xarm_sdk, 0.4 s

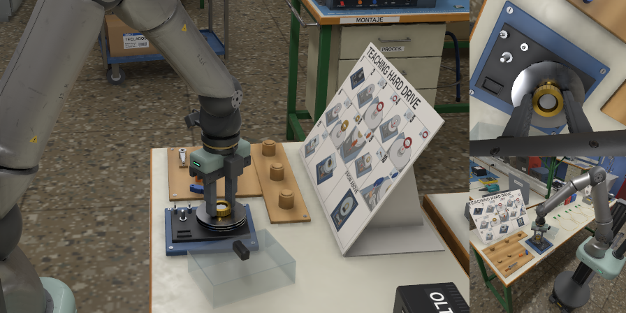R 294 -361 51, 0 0 -100, 60 -80 0, 37. Camera -778 -271 712, 88 -10 -46, -11 -99 0
arm.set_servo_cartesian([293.5, -361.2, 51.1, -180.0, -0.3, 37.0])
arm.set_gripper_position(286)

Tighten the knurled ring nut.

arm.set_servo_cartesian([292.3, -360.7, 51.0, -180.2, 0.1, -16.2])
arm.set_gripper_position(210)
